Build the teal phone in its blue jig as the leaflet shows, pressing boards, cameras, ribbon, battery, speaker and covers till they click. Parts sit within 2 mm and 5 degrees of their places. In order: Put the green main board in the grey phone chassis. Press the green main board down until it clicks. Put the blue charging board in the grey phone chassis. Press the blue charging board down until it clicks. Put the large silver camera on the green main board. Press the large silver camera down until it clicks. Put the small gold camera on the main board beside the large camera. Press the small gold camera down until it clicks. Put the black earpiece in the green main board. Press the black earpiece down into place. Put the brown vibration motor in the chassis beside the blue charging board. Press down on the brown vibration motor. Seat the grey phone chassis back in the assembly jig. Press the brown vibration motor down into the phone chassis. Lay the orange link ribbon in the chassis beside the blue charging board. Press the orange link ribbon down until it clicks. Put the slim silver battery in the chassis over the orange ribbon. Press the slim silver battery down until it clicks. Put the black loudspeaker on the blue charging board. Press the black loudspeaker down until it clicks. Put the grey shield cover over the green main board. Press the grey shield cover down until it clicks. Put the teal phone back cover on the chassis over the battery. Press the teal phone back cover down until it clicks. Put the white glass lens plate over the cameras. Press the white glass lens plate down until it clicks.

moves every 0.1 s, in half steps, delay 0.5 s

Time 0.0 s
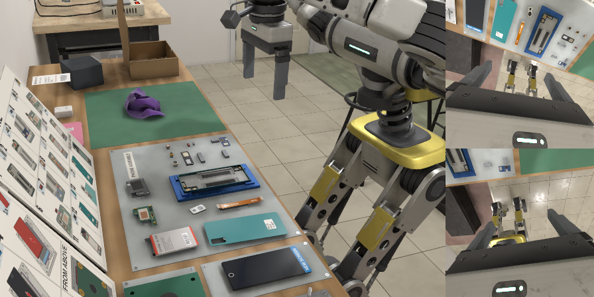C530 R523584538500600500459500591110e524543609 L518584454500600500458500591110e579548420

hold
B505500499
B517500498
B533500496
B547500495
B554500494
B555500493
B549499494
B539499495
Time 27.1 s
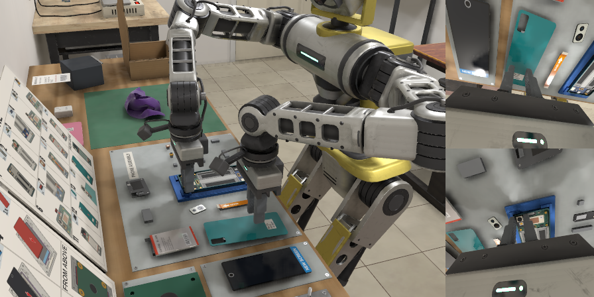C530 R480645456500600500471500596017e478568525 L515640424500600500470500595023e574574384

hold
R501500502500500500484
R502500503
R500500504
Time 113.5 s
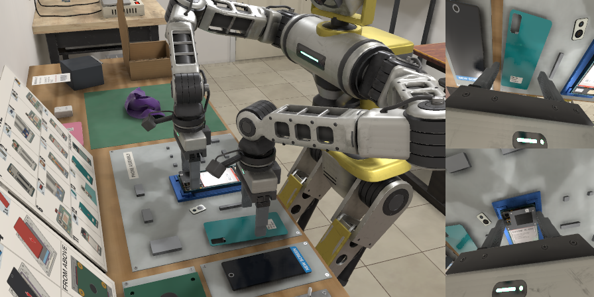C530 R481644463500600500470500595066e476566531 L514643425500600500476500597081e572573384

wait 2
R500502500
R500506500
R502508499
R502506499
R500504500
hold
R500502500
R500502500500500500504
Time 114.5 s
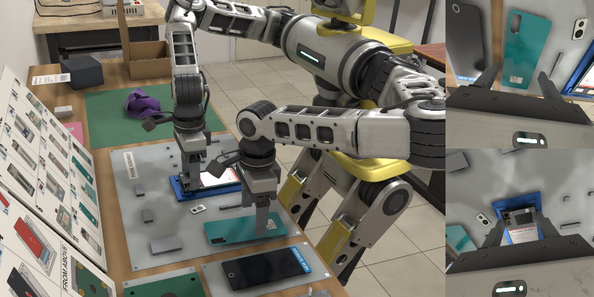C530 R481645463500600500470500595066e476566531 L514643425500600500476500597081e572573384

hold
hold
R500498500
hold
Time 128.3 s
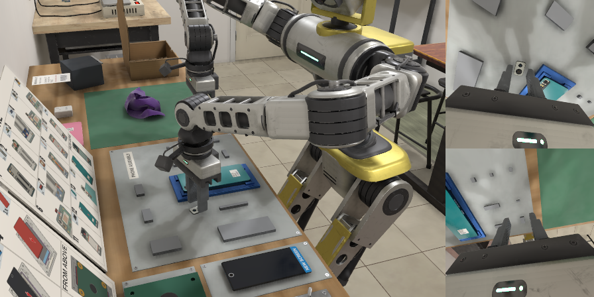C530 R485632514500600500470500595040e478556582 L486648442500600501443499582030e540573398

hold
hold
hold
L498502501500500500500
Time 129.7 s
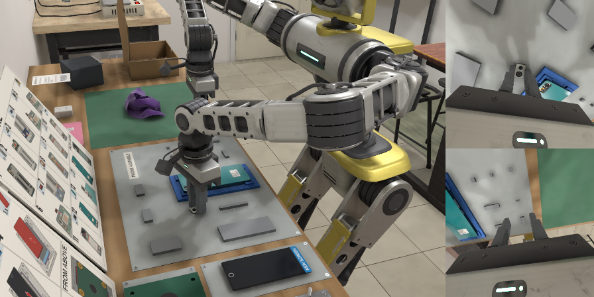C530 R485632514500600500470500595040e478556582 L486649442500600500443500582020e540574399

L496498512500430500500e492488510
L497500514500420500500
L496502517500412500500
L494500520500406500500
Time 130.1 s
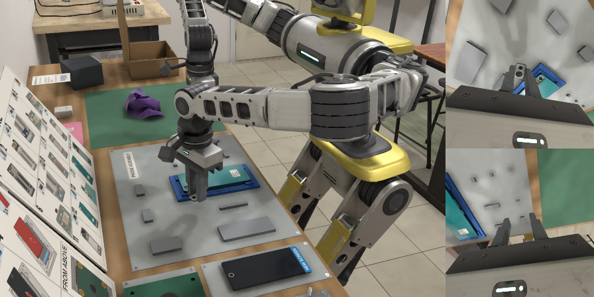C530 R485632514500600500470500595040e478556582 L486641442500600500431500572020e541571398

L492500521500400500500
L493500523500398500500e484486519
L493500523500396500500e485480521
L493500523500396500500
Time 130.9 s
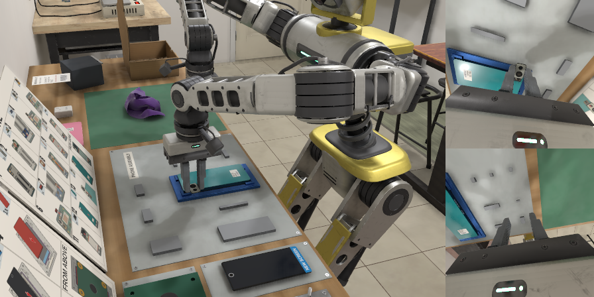C530 R485632514500600500470500595040e478556582 L483641450500600500410500455020e536566404

L499502513500424500500
L496504509500436500500e492488514
L497506507500448500500e494488513
L499508503500462500500
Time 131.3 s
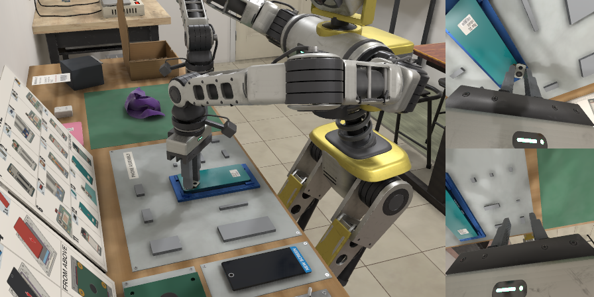C530 R485632514500600500470500595040e478556582 L482641454500600500464500407020e533564408

L501508502500476500500
L500506500
L500504500500498500500
hold
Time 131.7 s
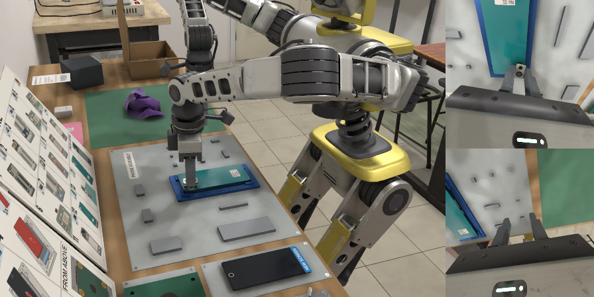C530 R485632514500600500470500595040e478556582 L481642457500600500515500401020e531562411

hold
hold
hold
hold
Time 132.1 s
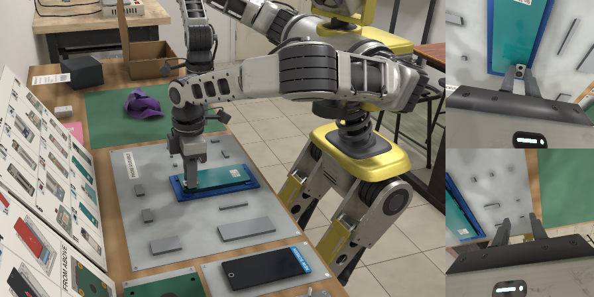C530 R485632514500600500470500595040e478556582 L481643457500600500530500405020e531561412

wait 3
L500502500
L501504497
L501504497
L500506500
L500506500
L500506500
hold
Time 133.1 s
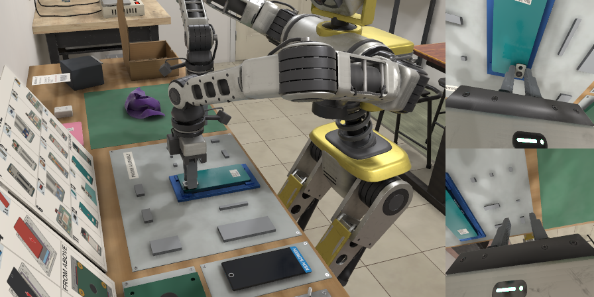C530 R485632514500600500470500595040e478556582 L481643457500600500530500404020e531561412

hold
L500500500500500500504
hold
hold
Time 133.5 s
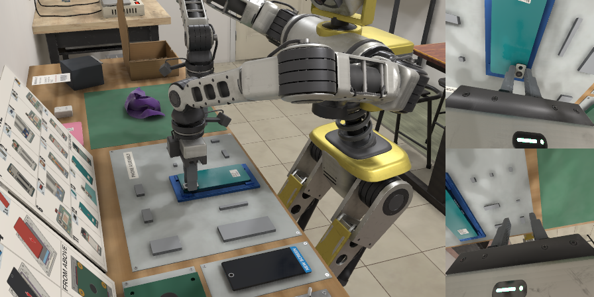C530 R485632514500600500470500595040e478556582 L481644457500600500530500404020e531562412

hold
hold
L500498500
L500496500
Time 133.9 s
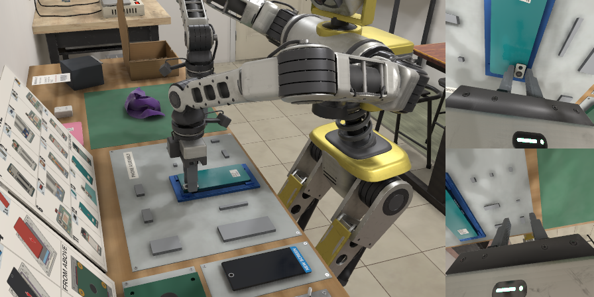C530 R485632514500600500470500595040e478556582 L481645457500600500530500405024e530562412

L500496500
L500496500
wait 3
L500500500500500500476
hold
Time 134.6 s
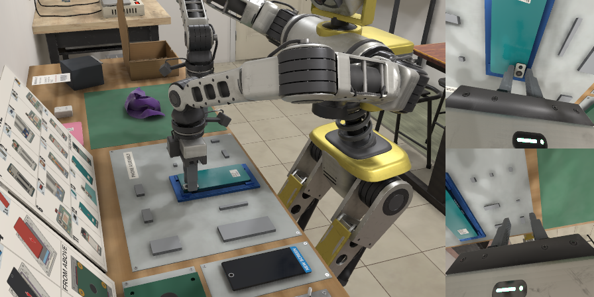C530 R485632514500600500470500595040e478556582 L481644457500600500530500405024e531562412

hold
hold
L500502500
L500508500
L501512502
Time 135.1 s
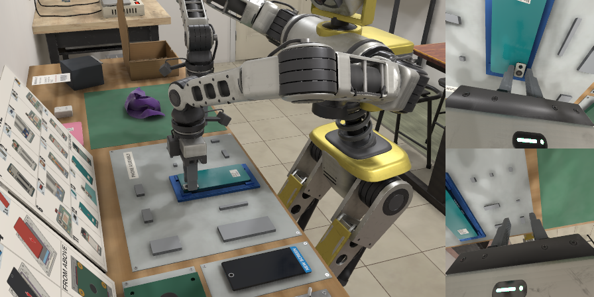C530 R485632514500600500470500595040e478556582 L481644457500600500530500404019e531562412

L501514502
L500516500
hold
hold
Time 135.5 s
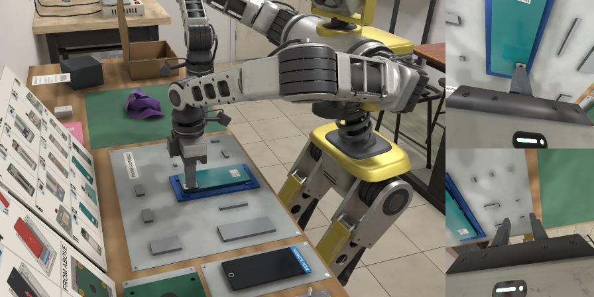C530 R485632514500600500470500595040e478556582 L481644457500600500530500404000e531562411

hold
L501504502
L501494502
L502484499
L504472495
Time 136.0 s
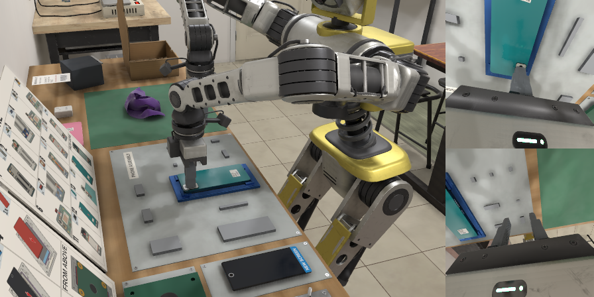C530 R485632514500600500470500595040e478556582 L481645457499600500530500405000e530562412

L512454485
L524440474500500500540
L539444452
L552460437
L563480423
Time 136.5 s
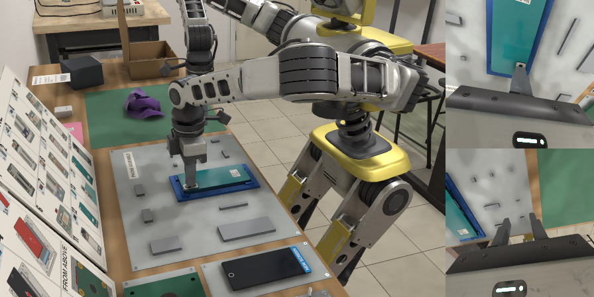C530 R485632514500600500470500595040e478556582 L481643457500600500530500405000e531561411

L567494418e585500444
L566500424
L558500433
L542502450
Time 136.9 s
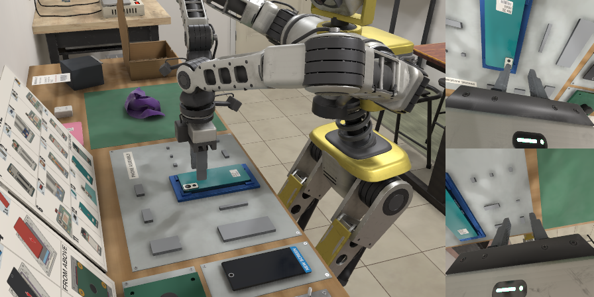C530 R485632514500600500470500595040e478556583 L488631449499600500530500405040e539556406

L527502467
L513500483
hold
L502500499
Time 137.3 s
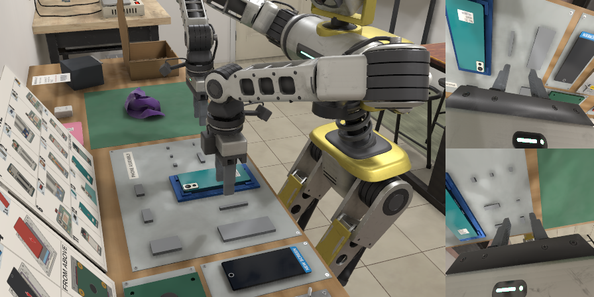C530 R485632514500600500470500595040e478556583 L502630433499600500530501405040e557556394

L500500500
hold
hold
hold
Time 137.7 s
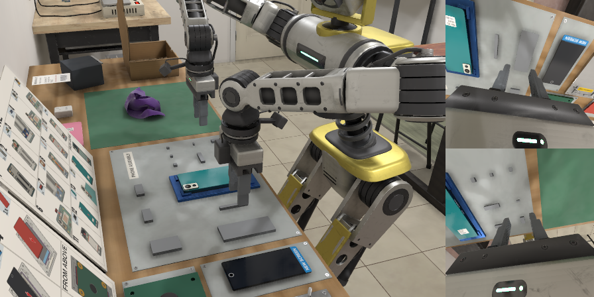C530 R485632514500600500470500595040e478556583 L507630426500600500530500405040e567559389

hold
hold
hold
hold
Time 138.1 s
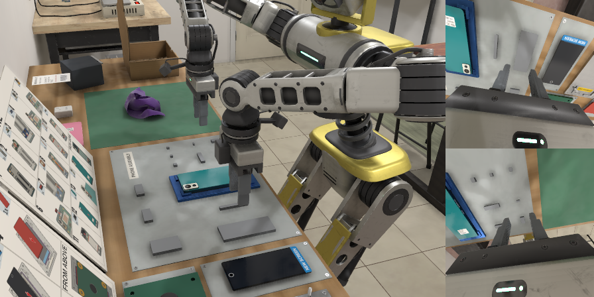C530 R485632514500600500470500595040e478556582 L507630426500600500530500405040e567559389

hold
hold
hold
hold
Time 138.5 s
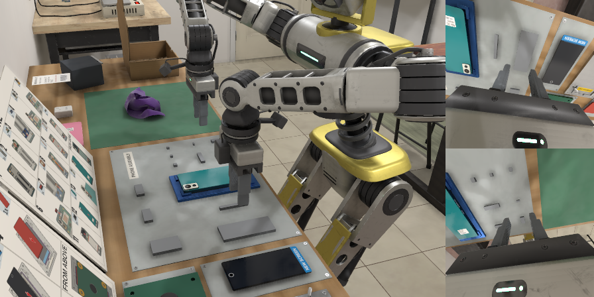C530 R485632514500600500470500595040e478556582 L507630426500600500530500405040e567558389

done
